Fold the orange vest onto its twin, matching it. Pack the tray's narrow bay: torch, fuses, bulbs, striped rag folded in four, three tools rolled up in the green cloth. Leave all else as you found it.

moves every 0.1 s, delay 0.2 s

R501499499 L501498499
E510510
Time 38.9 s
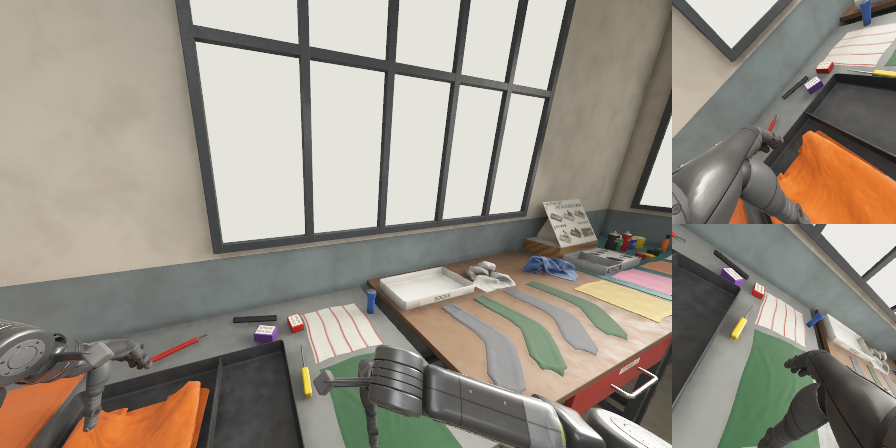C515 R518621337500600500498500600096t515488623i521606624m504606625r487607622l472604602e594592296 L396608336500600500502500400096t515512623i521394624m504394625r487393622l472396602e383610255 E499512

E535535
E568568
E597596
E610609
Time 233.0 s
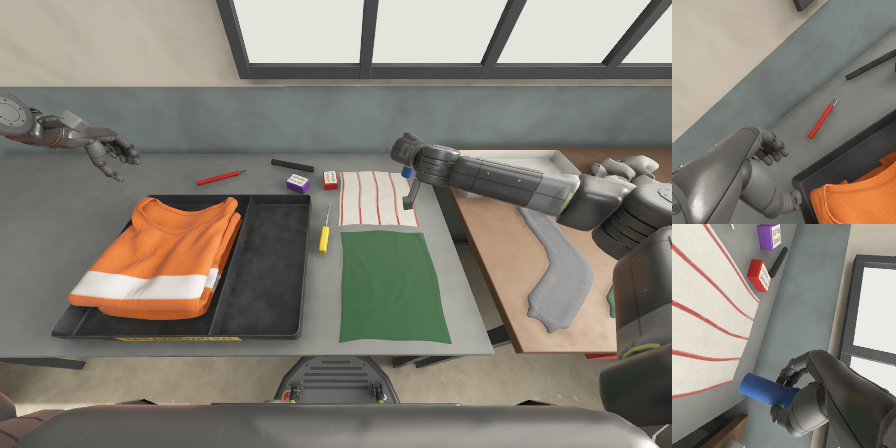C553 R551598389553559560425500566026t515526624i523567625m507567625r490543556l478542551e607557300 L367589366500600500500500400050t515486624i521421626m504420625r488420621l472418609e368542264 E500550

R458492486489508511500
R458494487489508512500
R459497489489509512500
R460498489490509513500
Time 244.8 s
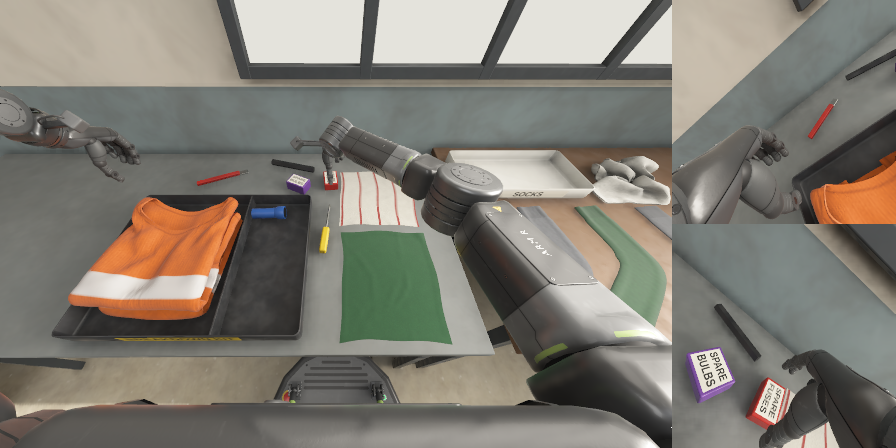C553 R495620403499600506490494599094t515493624i524601626m507602625r490540566l479539559e550564316 L368589366500600500500500400050t515486624i521421626m504420625r488420621l472418609e368542263 E500550

hold
hold
R500501499
R500504499
R501508499
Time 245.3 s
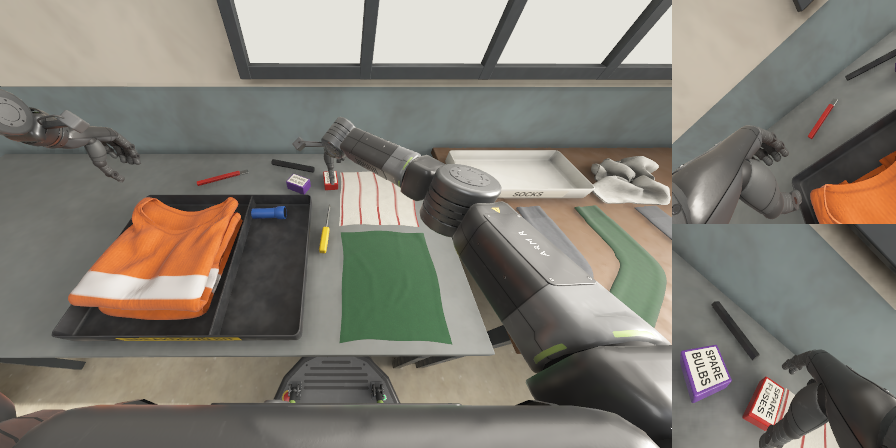C553 R495620404499600506490493599094t515493624i524601626m507602625r490540566l479539559e550565316 L368589366500600500500500400050t515486624i521421626m504420625r488420621l472418609e368542263 E500550

R501510499
R500513499501499500500
R500516499
R501516499
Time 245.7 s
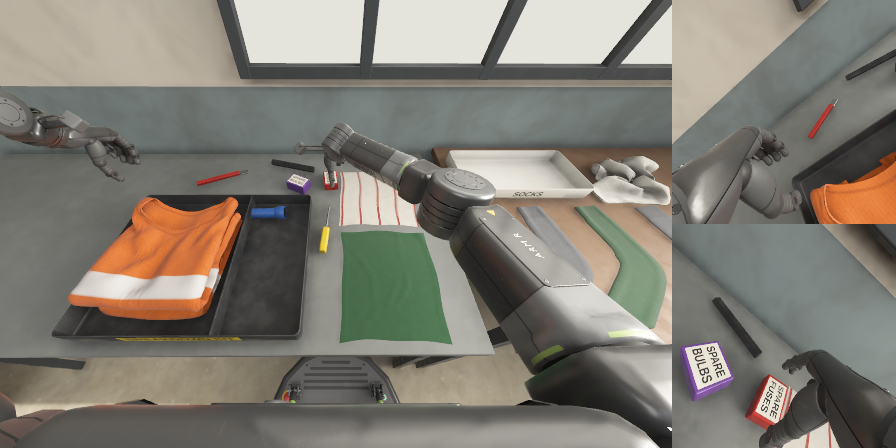C553 R495625404499600507490493599094t515493624i524601626m507602625r490540566l479539559e549567315 L368589366500600500500500400050t515486624i521421626m504420625r488420621l472418609e368542263 E500550

R501513500
R501509500
R500506499500500499500
hold
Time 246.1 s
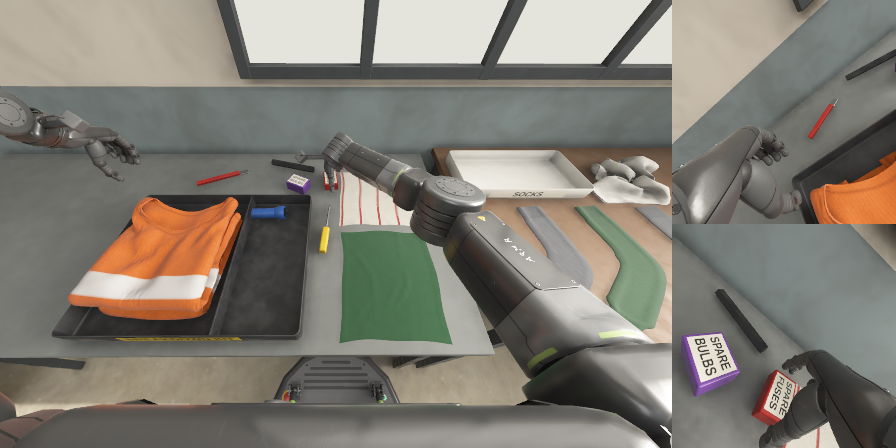C553 R495630404499600507489493599094t515493624i524601626m507602625r490540566l479539559e547569314 L368589366500600500500500400050t515486624i521421626m504420625r488420621l472418609e368542263 E500550

hold
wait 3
Rt500505500i500496500m499495500
Rt500510500i500490500m499489500
Rt500511500i500490500m500488500
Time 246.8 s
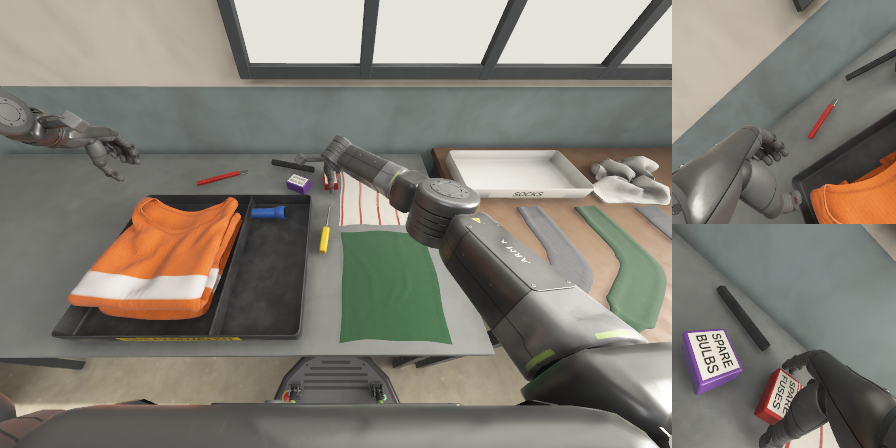C553 R495632404500600507489493599091t515494625i524600626m507600625r490540566l479539559e545570314 L368589366500600500500500400050t515486624i521421626m504420625r488420621l472418609e368542263 E500550

Rt500510500i500491500m500488500
Rt500510500i500491500m500488500
Rt500505500i500491500m500500499
Rt500501500i500503500m500500499
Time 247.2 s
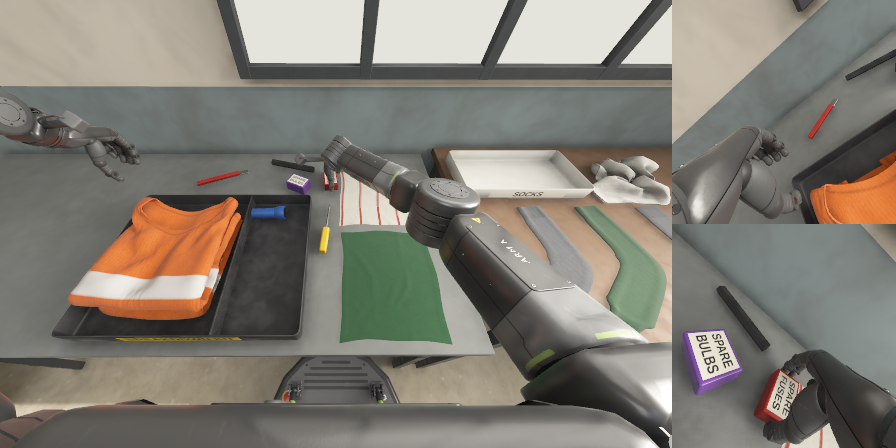C553 R495632404500600507489493599068t515505625i523588626m506587626r490540566l479539559e545570314 L368589366500600500500500400050t515486624i521421626m504420625r488420621l472418609e368542263 E500550

Rt500507500i500503499m500498499r500500499l500500499
Rt501511500i500499500m500494500r500500497l500500497
Rt501511500i500496500m500493500l501500497
Rt500511499i500494500m500491499r500500497
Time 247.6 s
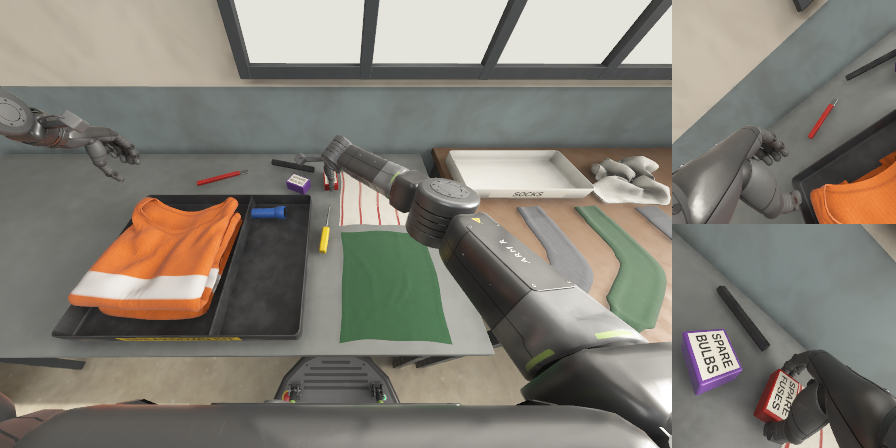C553 R495632404500600507489493599067t515506625i524589625m506588625r490540565l479539558e545570314 L368589366500600500500500400050t515486624i521421626m504420625r488420621l472418609e368542263 E500550

Rt500511500r500500497l501501498
Ri500496500m500492499r500500497l500500498
Rt500512500r500500497l500500498
Rr500500497l500500498
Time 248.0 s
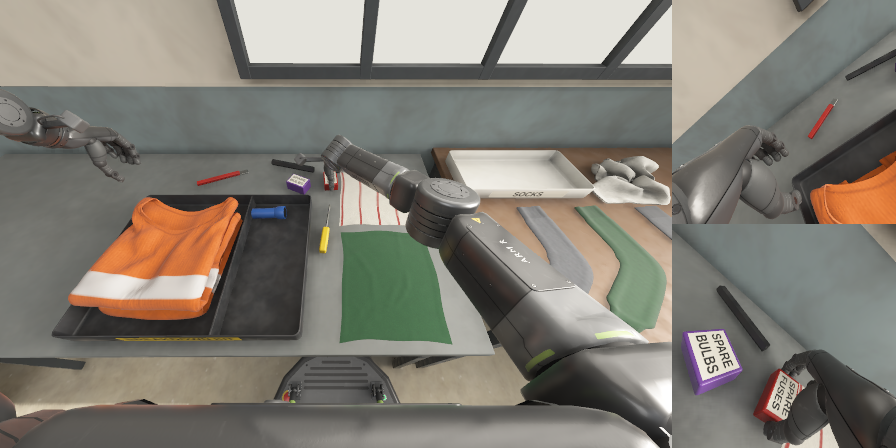C553 R495632404500600507489493599066t515506624i524587625m506587625r490540561l479540555e545570314 L368589366500600500500500400050t515486624i521421626m504420625r488420621l472418609e368542263 E500550

hold
Rr500501498l500501498
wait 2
Rr499501499l500501499
hold
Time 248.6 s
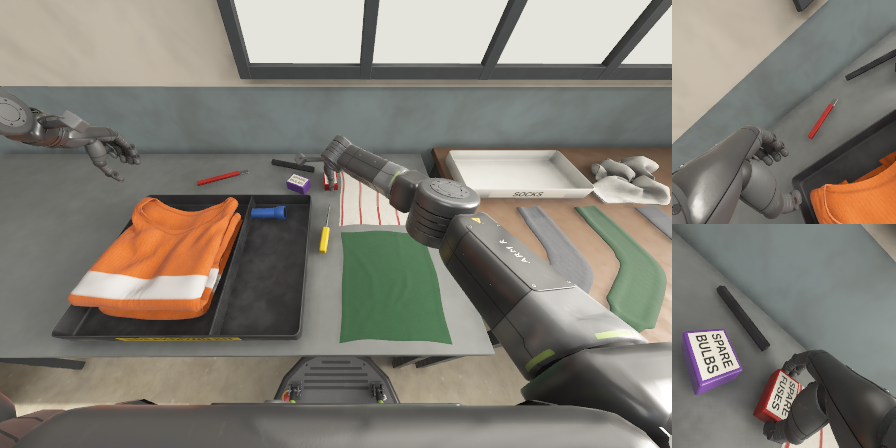C553 R495632404500600507489493599066t515506625i524587626m506587625r490542556l478541551e545570314 L368589366500600500500500400050t515486624i521421626m504420625r488420621l472418609e368542263 E500550

hold
Rr500502499
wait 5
R501494498
R501488498
R501479498
R500474496500500501500e510487505
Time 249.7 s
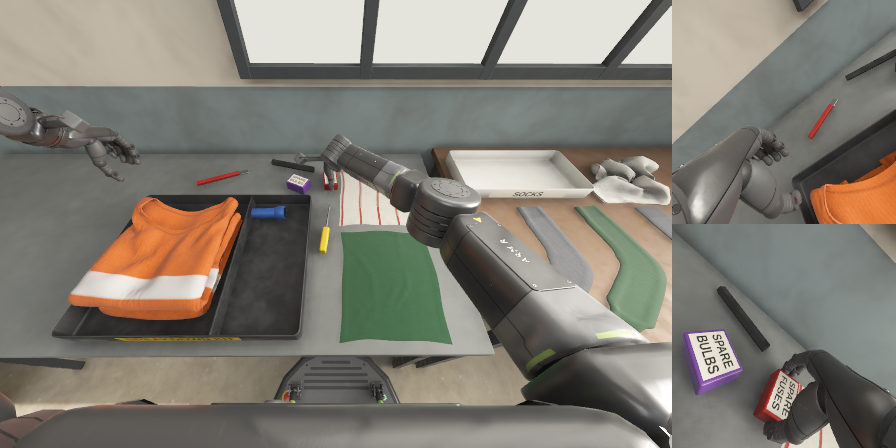C553 R495631404500600507489493599066t515506625i524587626m506587625r490543556l478541551e545570314 L368590366500600500500500400050t515486624i521421626m504420625r488420621l472418609e368542263 E500550

R497469493e513484505
R494467488500501501500e512484505
R487472480e509488503
R481480474500501500500e503492502
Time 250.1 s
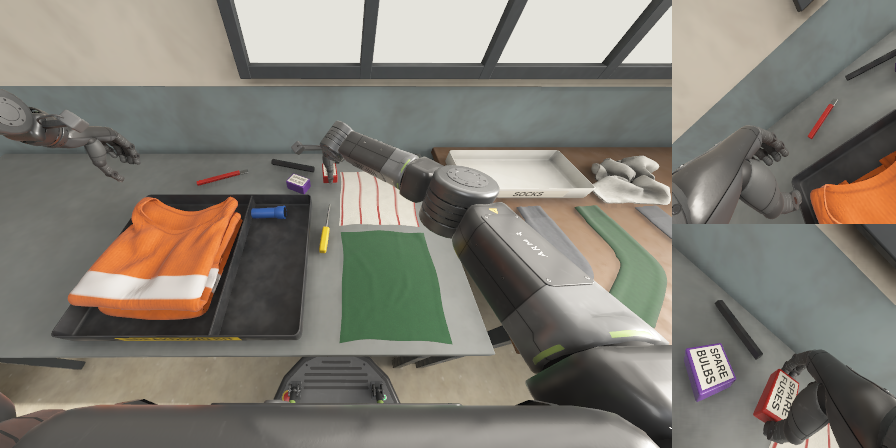C553 R494620403499600507489493599066t515506625i524587626m506587625r490543556l478541551e550565316 L368589366500600500500500400050t515486624i521421626m504420625r488420621l472418609e368542263 E500550

R476487471500501500500e498495501
R475490471500502500500 L501499499
R474492470
R474493470500501500500
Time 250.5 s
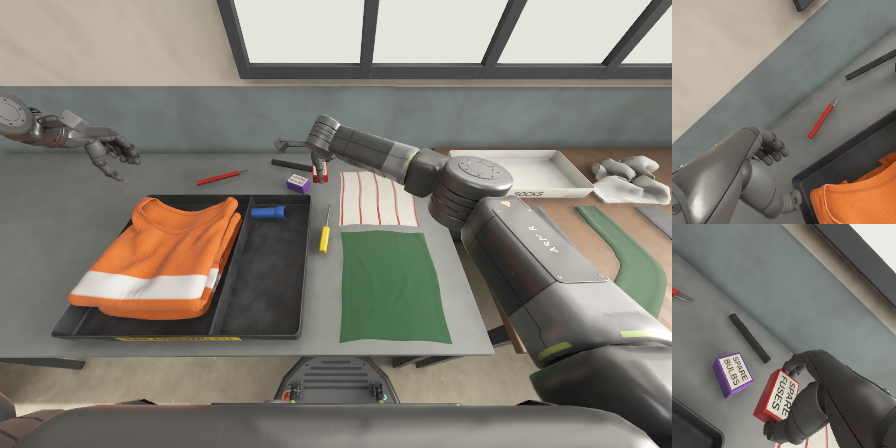C553 R486613393499600508491492599066t515506625i524587626m506587625r490543556l478541551e553561317 L367589366500600500500500400050t515486624i521421626m504420625r488420621l472418609e368542263 E500550

R474494469500501500500
R474495469499502500500
R474497469
R474498470500501500500e481498498
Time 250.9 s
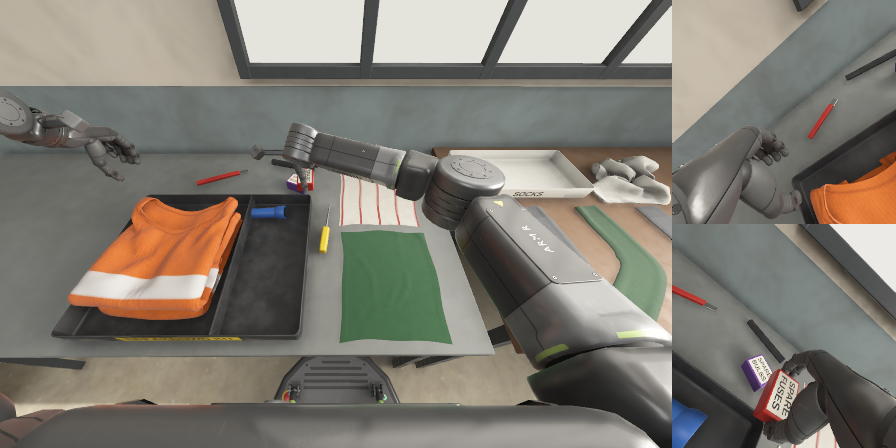C553 R475611381499600508493492599066t515506625i524587626m506587625r490543556l478541551e550561316 L368589366500600500500500400050t515486624i521421626m504420625r488420621l472418609e368542263 E500550

R474499470500501500500
R474499470500502500500
R474500469
R474501469500502500500
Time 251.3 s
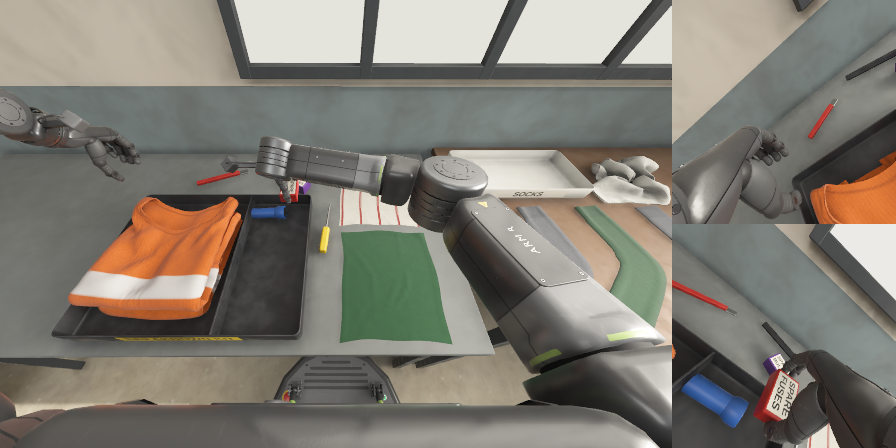C553 R463611368499600507496493600066t515506625i524587626m506587625r490543556l478541551e542561315 L368589366500600500500500400050t515486624i521421626m504420625r488420621l472418609e369542264 E500550

R474502470
R475503471500502500500
R475504471e473501491
R475507471500502500500e473503489
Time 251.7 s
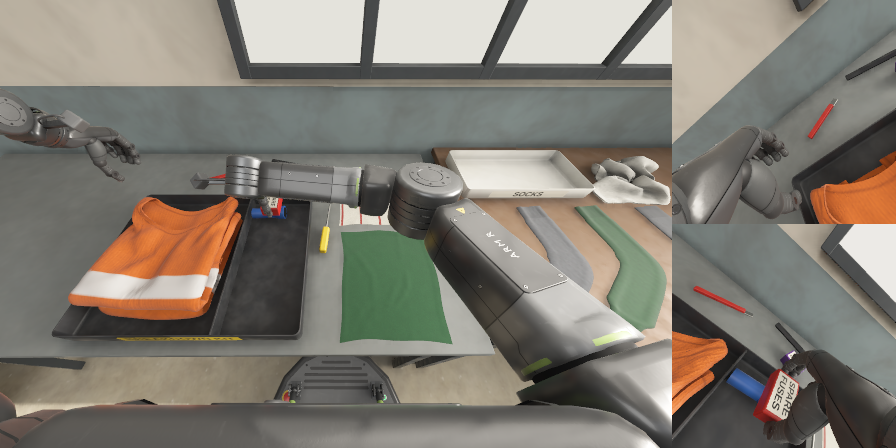C553 R454612358500600507498493600066t515506625i524587626m506587625r490543556l478541551e535562314 L368589366500600500500500400050t515486624i521421626m504420625r488420621l472418609e369542264 E500550

R478514476e475508488
R482522481e478513488
R489525489e485519488
R495525494e491522489
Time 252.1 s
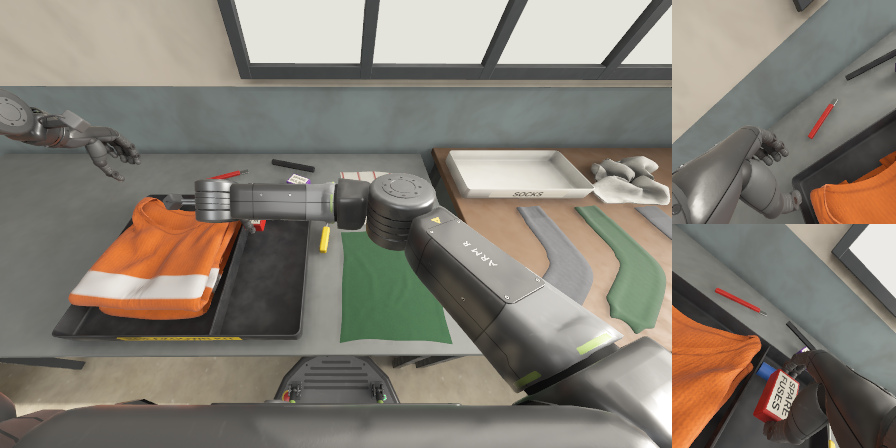C553 R444618347500600507500493600066t515506625i524587626m506587625r490543556l478541551e524566309 L368590366500600500500500400050t515486624i521421626m504420625r488420621l472418609e369542264 E500550

R499519498
R501514499
R501507499
hold
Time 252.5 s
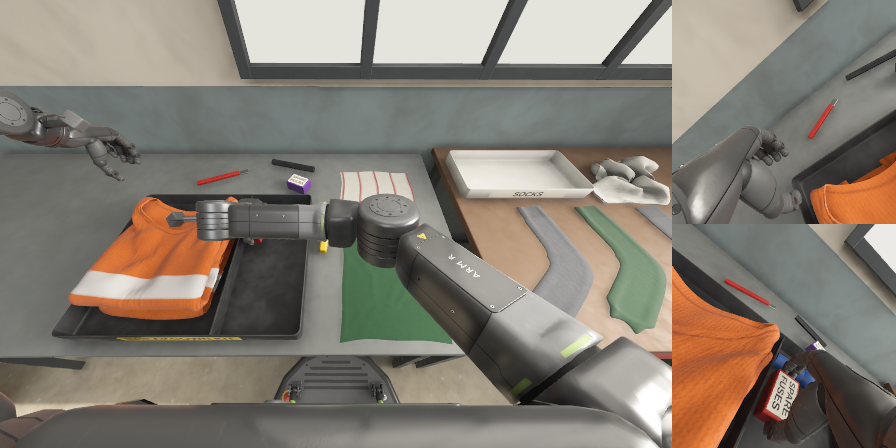C553 R442626346500600507500493600066t515506625i524587626m506587625r490543556l478541551e522572306 L368589366500600500500500400050t515486624i521421626m504420625r488420621l472418609e369542264 E500550

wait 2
R501499499
R501501499
R501503499
R501504499
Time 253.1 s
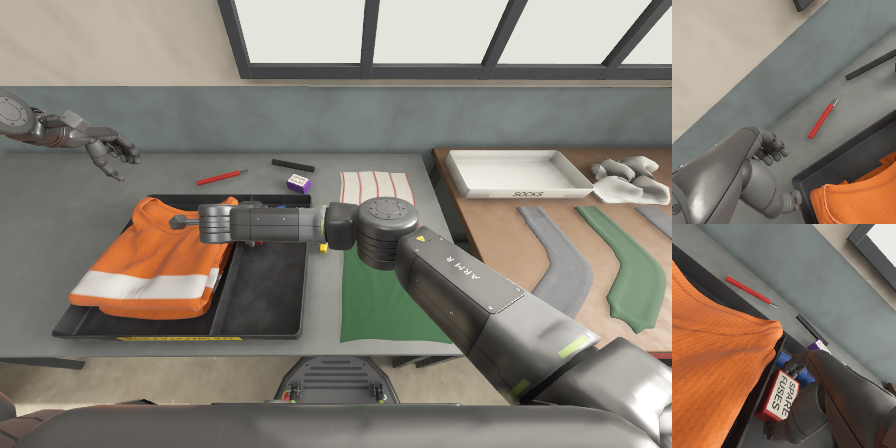C553 R442627346500600507500493600066t515506625i524587626m506587625r490543556l478541551e521573306 L368589366500600500500500400050t515486624i521421626m504420625r488420621l472418609e369542264 E500550

R501503499
R501503499
R501504499
R502504499
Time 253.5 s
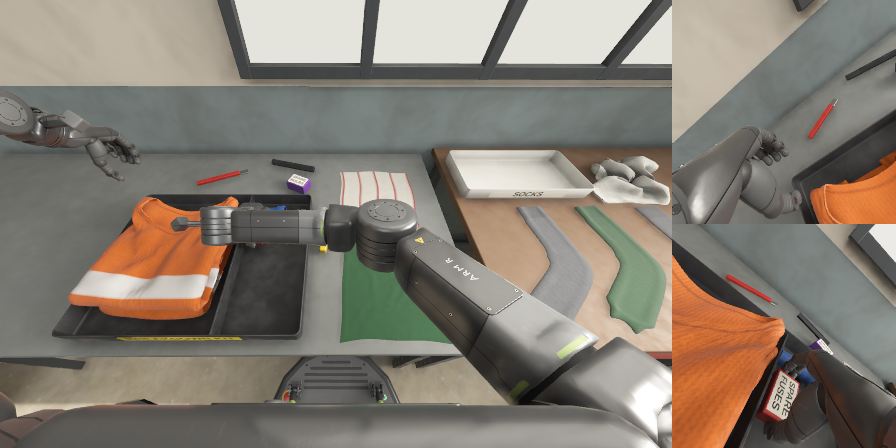C553 R442629346500600507500493600066t515506625i524587626m506587625r490543556l478541551e521574305 L368589366500600500500500400050t515486624i521421626m504420625r488420621l472418609e369542264 E500550

R502504500e498508496
R501498499e497500499
R501498499
hold
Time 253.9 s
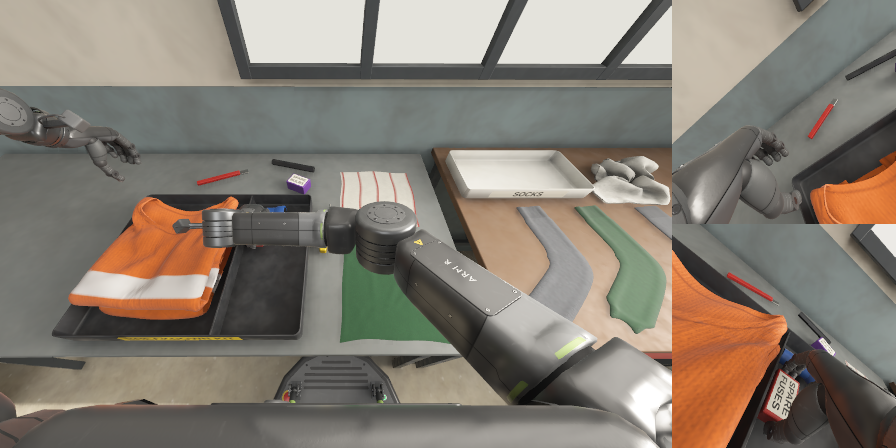C553 R442631346500600507500493600066t515506625i524587626m506586625r490543556l478541551e521575305 L368589366500600500500500400050t515486624i521421626m504420625r488420621l472418609e369542264 E500550

hold
hold
hold
Rt499511500i499497500m500494500
R502499499t500505500i500499500m500497500
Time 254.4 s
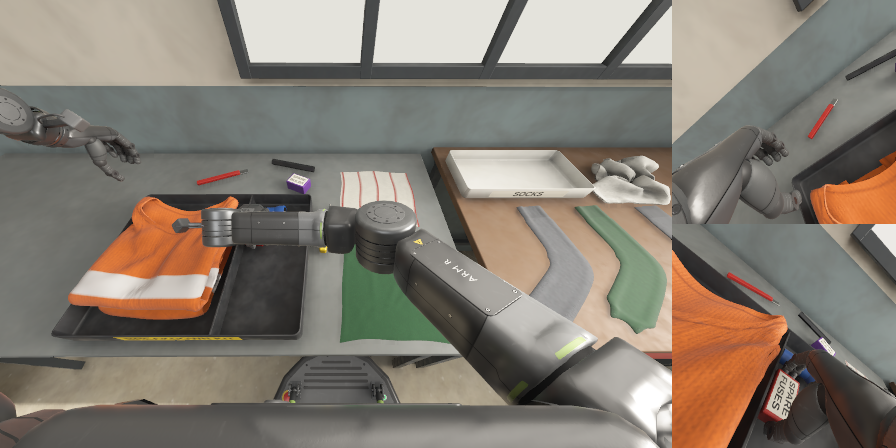C553 R442630346500600507500493600067t515506624i524588625m506587625r490543556l478541551e521574305 L368589366500600500500500400050t515486624i521421626m504420625r488420621l472418609e369542264 E500550

Rt500499500i500501500m500500499
Rm500501500
Rt500498500i500502500m500502500
Rt500498500i500502500m500502500
hold
Rm500502500r500499502l500499501
Rr500497504l500499503
Rr500498506l501497504
Rr500499504l501499505
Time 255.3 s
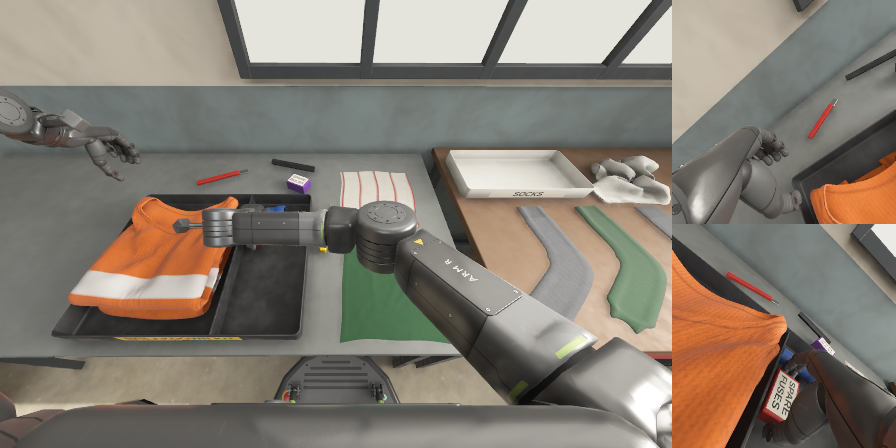C553 R442630346500600507500493600073t515503624i524590626m506591625r490541558l478541552e521574305 L368589366500600500500500400050t515486624i521421626m504420625r488420621l472418609e369542264 E500550

hold
Rr500500502l500500502
Rr500500502l500500502
Rr500500502
Rr500500502l500500502
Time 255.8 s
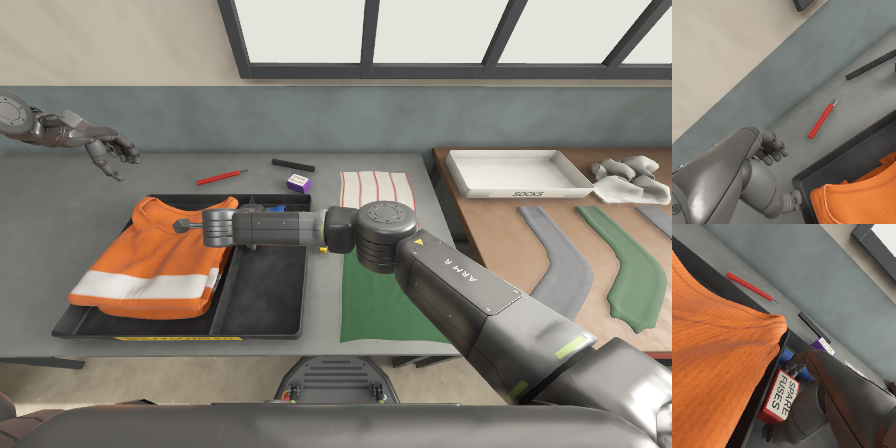C553 R442630346500600507500493600073t515503624i524590626m506591625r490540563l479539557e521574305 L368589366500600500500500400050t515486624i521421626m504420625r488420621l472418609e369542264 E500550

R501496499r500500502
R501491499
R501483499499500500500
R502474499
R505467500
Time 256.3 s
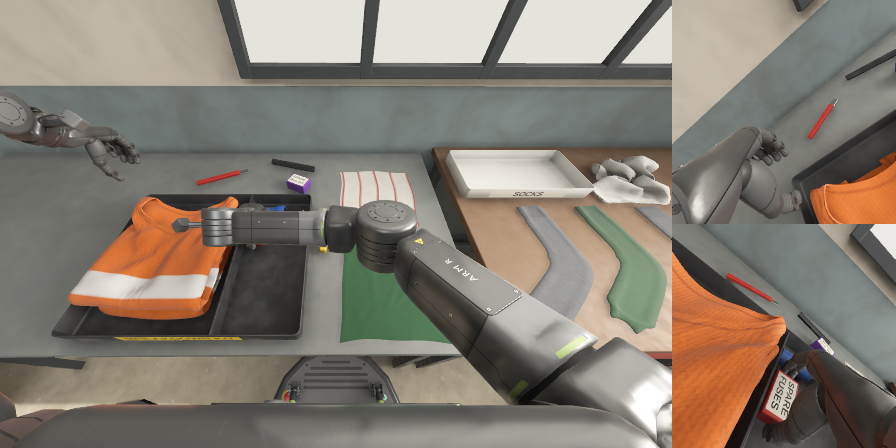C553 R442629346500600507500493600073t515503624i524590626m506591625r490540566l478539560e522573305 L368589366500600500500500400050t515486624i521421626m504420625r488420621l472418609e369542264 E500550

R516465502
R528465506e526484515
R540470509e536486517
R545476510e540489515
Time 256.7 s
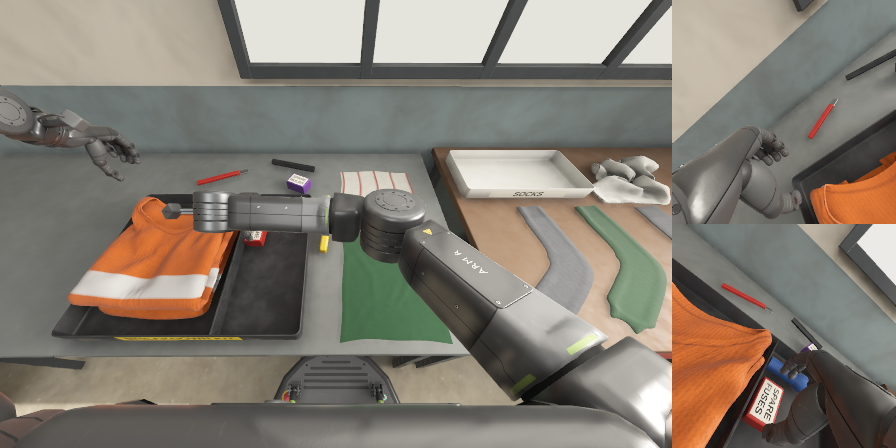C553 R446616346500600507500493600073t515503624i524590626m506591625r490540566l478539560e528568310 L368589366500600500500500400050t515486624i521421626m504420625r488420621l472418609e369542264 E500550

R547485511e542495512
R548490512e543497509
R548493512e544498506
R549493512e544498504
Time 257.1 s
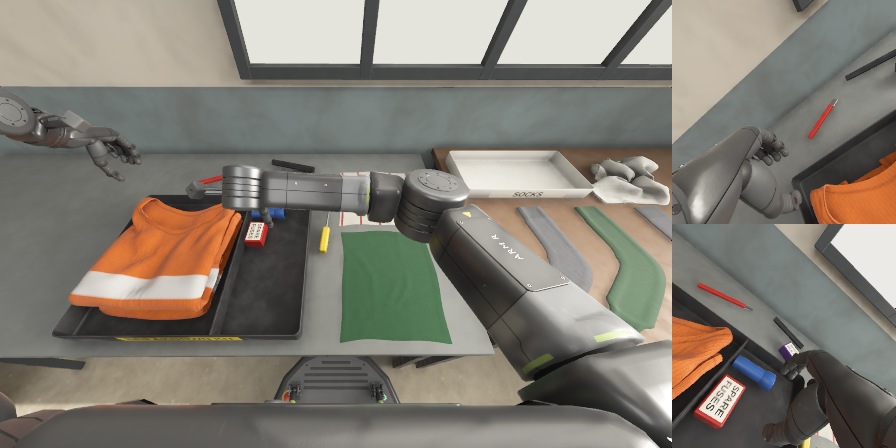C553 R463609351500600507500493600073t515503624i524590625m506591625r490540566l478539560e545565315 L368590366500600500500500400050t515486624i521421626m504420625r488420621l472418609e369543264 E500550

R549495513e544498501
R549496514e543498499
R549496514501500500500e543497496
R549497513e542498494
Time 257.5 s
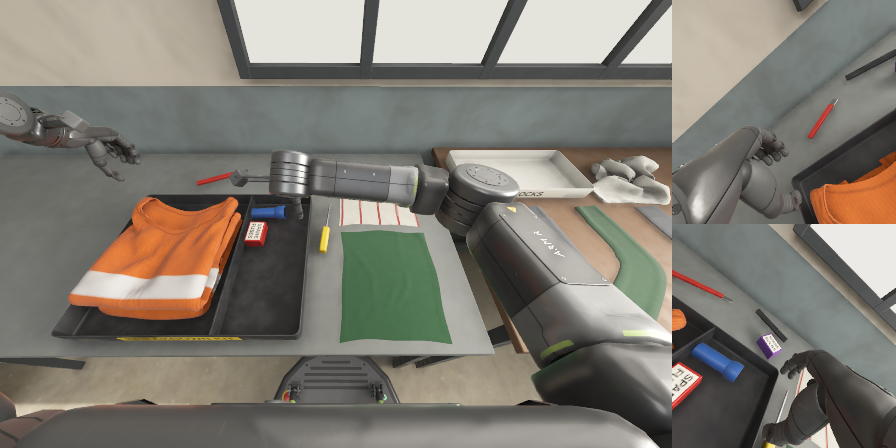C553 R480607356500600507500493600073t515503624i524590625m506591625r490540566l478539560e559565316 L368590366500600500500500400050t515486624i521421626m504420625r488420621l472418609e368542264 E500550

R550497514e541497492
R549497514
R548496515
R549497515501500500500
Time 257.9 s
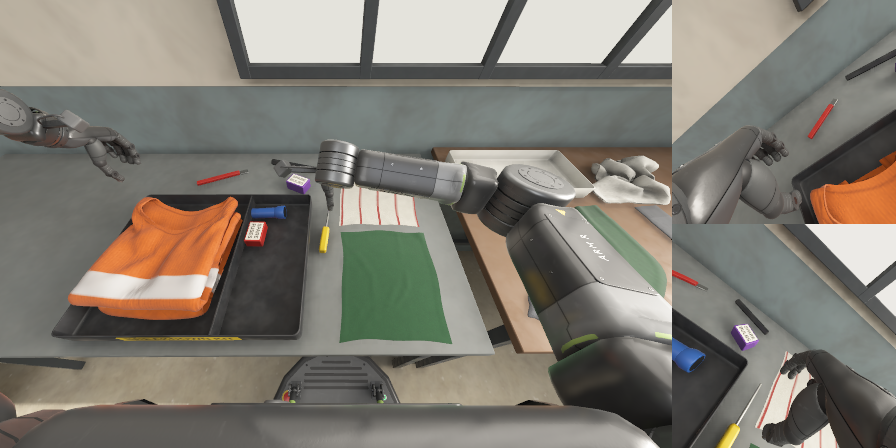C553 R499606362500600507500493600073t515503624i524590626m506591625r490540566l478539560e577563314 L368589366500600500500500400050t515486624i521421626m504420625r488420621l472418609e368542264 E500550

R549498515
R549498515e533495484
R548498515e530494484
R549498516501500500500e528493484
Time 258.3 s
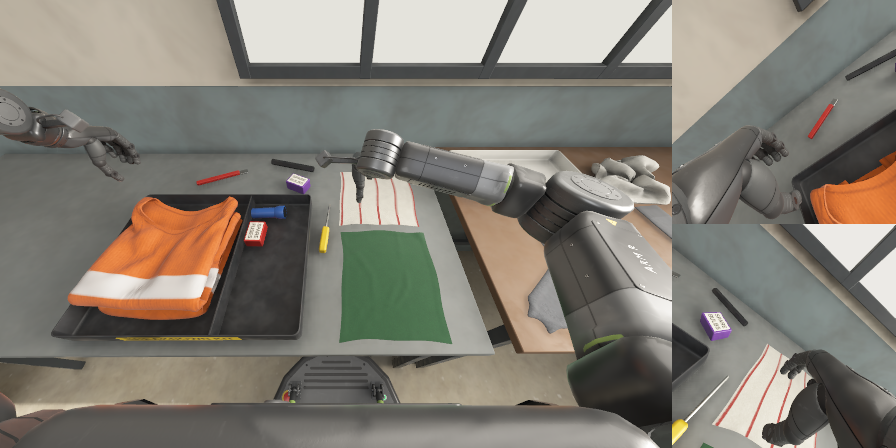C553 R518605368500600508500492600073t515503624i524590625m506591625r490540566l478539560e592563308 L367589366500600500500500400050t515486624i521421626m504420625r488420621l472418609e368542264 E500550

R549499516
R547499516501501500500
R541499514
R533499511501500500500
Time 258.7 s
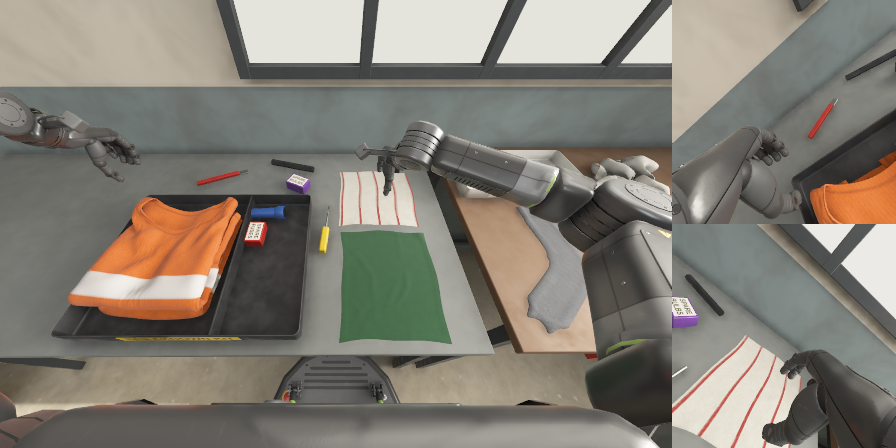C553 R539605376500600509500491600073t515503624i524590625m506591625r490540566l478539560e606561300 L367590366500600500500500400050t515486624i521421626m504420625r488420621l472418609e368542264 E500550

R525498508
R518499505
R510499502
hold
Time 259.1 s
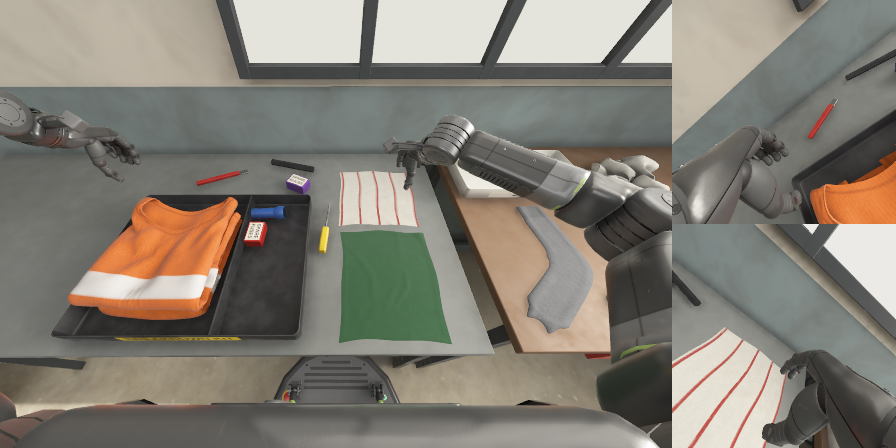C553 R550604380500600510500490600073t515503624i524590625m506591625r490540566l478539560e610561297 L367589366500600500500500400050t515486624i521421626m504420625r488420621l472418609e368542264 E500550

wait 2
Lt500501500i500498500
Lt500508501i501490501m500495501r500509498l500503500
Lt500517501i502483501m501485501r500527485l502519497
Lt500522499i502482499m502478500r502539460l506539480
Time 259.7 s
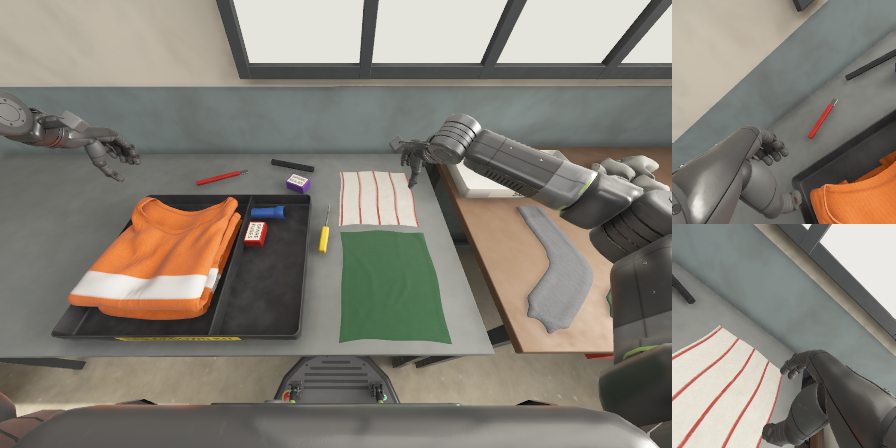C553 R553604381500600510500490600073t515503624i524590626m506591625r490540566l478539560e611560296 L367589366500600500500500400051t515486624i521421626m504420625r488420621l472418609e368542264 E500550

Lt500518498i502484497m502480499r502527453l506538458
Lr502510465l502520460
hold
Ll501499493
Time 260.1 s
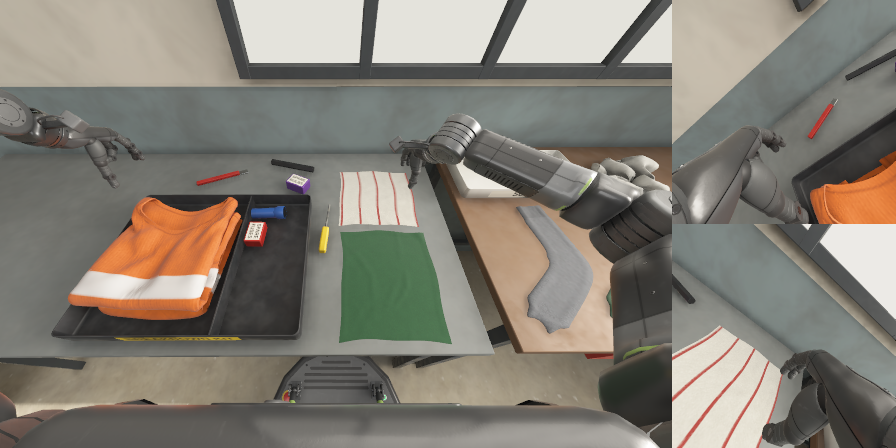C553 R553604381500600510500490600073t515503624i524590625m506591625r490540566l478539560e610560296 L367589366500600500500500400095t515509624i523399625m506398626r489460582l477459586e368542264 E500550

Lr500500498l501500498
Ll501500498
hold
Ll500500498
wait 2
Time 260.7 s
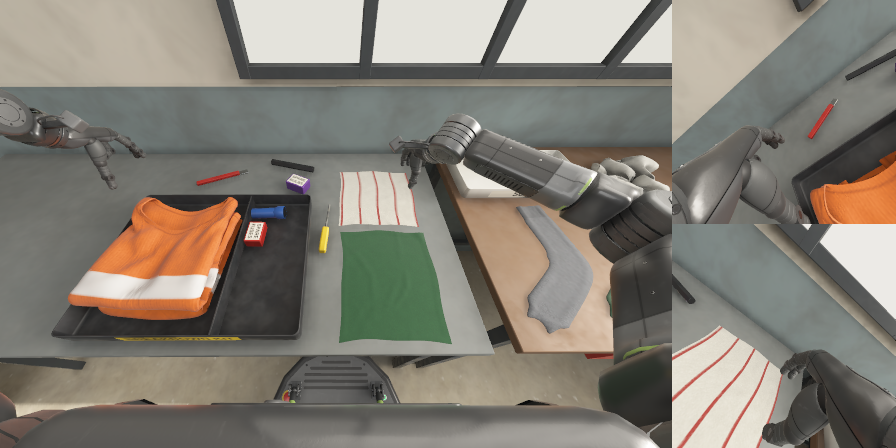C553 R552604381500600510500490600073t515503624i524590625m506591625r490540566l478539560e610560296 L367589366500600500500500400096t515512623i524394624m506394625r490460566l479461560e368542264 E500550

Ll500499499
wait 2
L507498502t500492502i500507502m500503500
L514498505500501500500t500487502i500513502m500508500
L523499510501502500500t500485501i500515501m500512500
L529499513501503500500m500512500
L537500517501504500500t500498499i500502499m500505500
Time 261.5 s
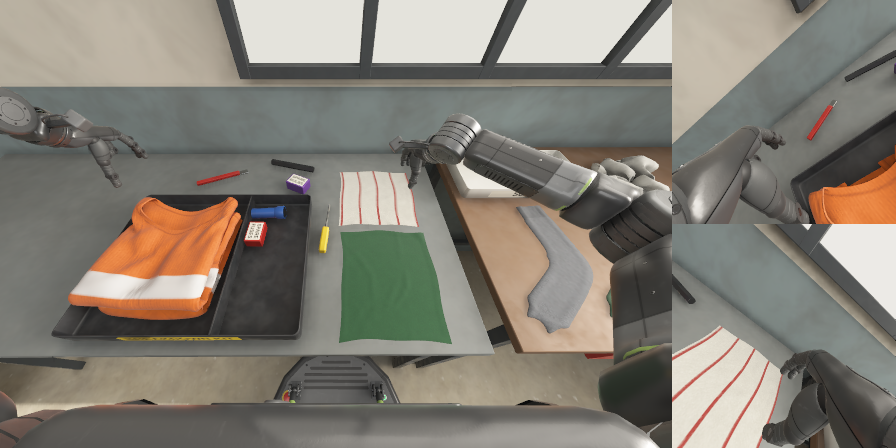C553 R553604381500600510500490600073t515503624i524590625m506591625r490540566l478539560e611560296 L369589367500600500500500400091t515505625i524402626m506398625r490460566l479461560e368542265 E500550

L543500519501505500500t500499500i500500499m500505500
L547501520501505500500m500503500
L548501520501505500500e514495525
L549502519501505500500e516495527
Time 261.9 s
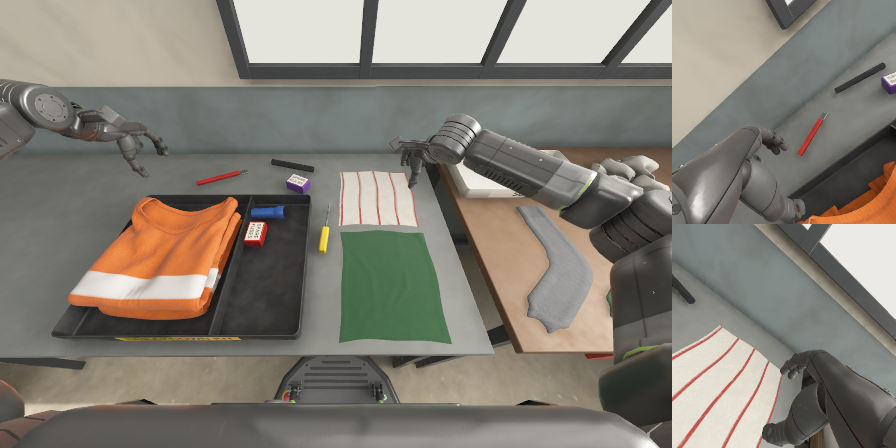C553 R553605381500600510500490600073t515503624i524590625m506591625r490540566l478539560e610560296 L383590374500600501494501400073t515497624i524410625m506408625r490460566l479461560e371542272 E500550

L548502518501506500500e517495526
L548503517501506500500i500500501
L549503516501506500500
L549504515501506500500
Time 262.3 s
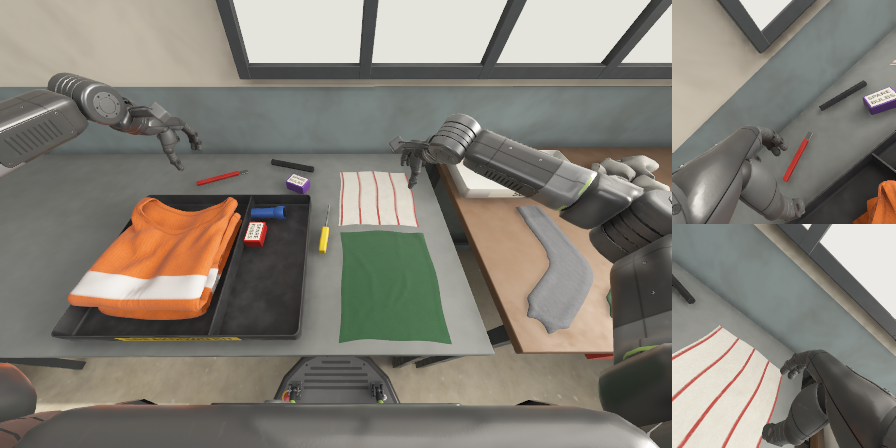C553 R552605381500600510500490600073t515503624i524590625m506591625r490540566l478539560e610561296 L402591382500600502487502401070t515496625i524410625m506411625r490460566l479461560e377540281 E500550

L549506514501506500500
L549509513501506499500
L548512511501506499500e523503523
L547516510501507500500e524505522
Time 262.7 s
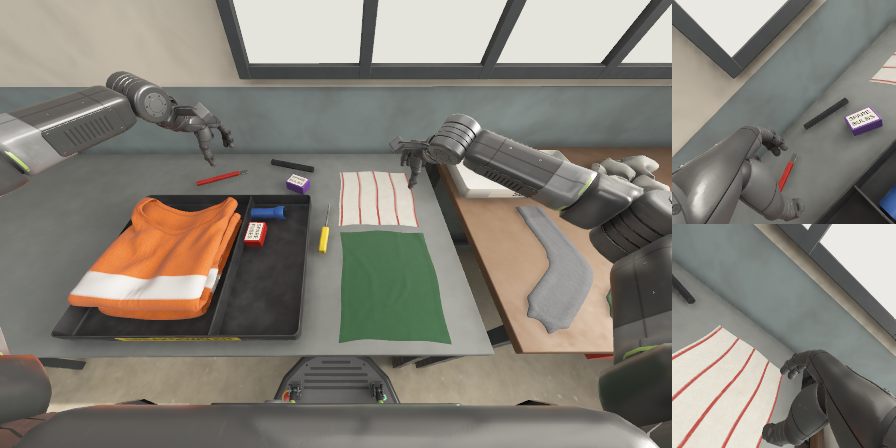C553 R552605381500600510500490600073t515503624i524590625m506591625r490540566l478539560e610561296 L421593389500600503479503402070t515496625i524410626m506411625r490460566l479461560e385541291 E500550

L546519510501507500500e526507522
L544523509501506500500e527512522
L543525508501506500500e527512519
L542527507501506500500
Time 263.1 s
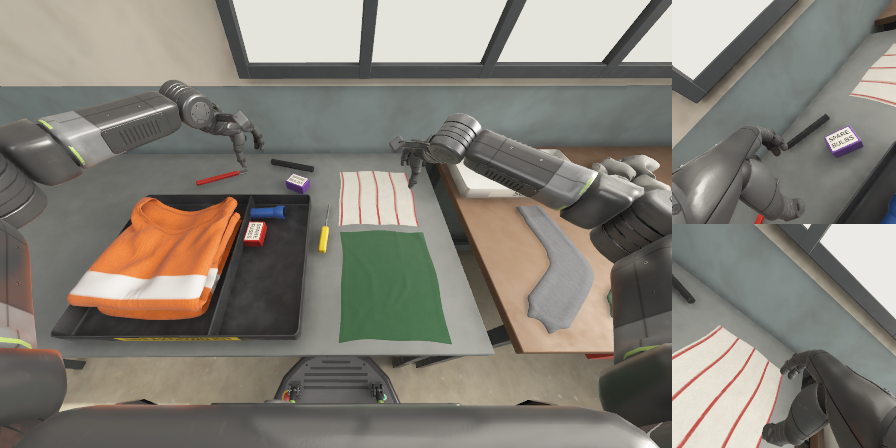C553 R552604380500600510500490600073t515503624i524590625m506591625r490540566l478539560e610560296 L440600393501600504470504405070t515496625i524410626m506411625r490460566l479461560e394542300 E500550

L541526506501507500500
L535524505501506500500
L529521503501505499500
L521516502501503499500
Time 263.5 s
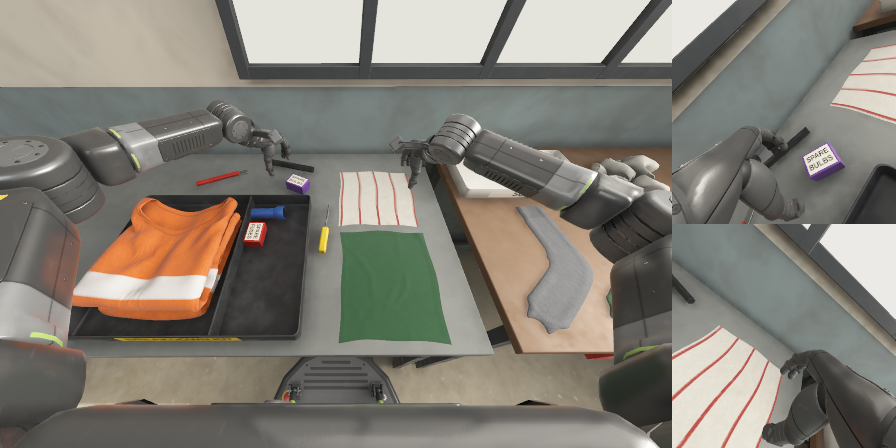C553 R552605381500600510500490600073t515503624i524590625m506591625r490540566l478539560e610560296 L456611397501600504462505408070t515496625i524410626m506411625r490460566l479461560e405548307 E500550

L516511501500502500500
L508505500500501500500
L503501499
hold
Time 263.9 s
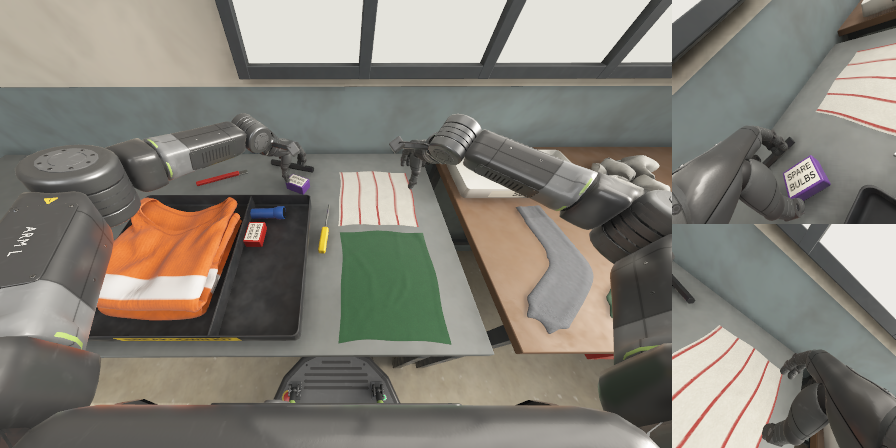C553 R552605380500600510500490600073t515503624i524590625m506591625r490540566l478539560e610560296 L466618398502600505457505410070t515496625i524410626m506411625r490460566l479461560e412553311 E500550

hold
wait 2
L498499499
hold
hold
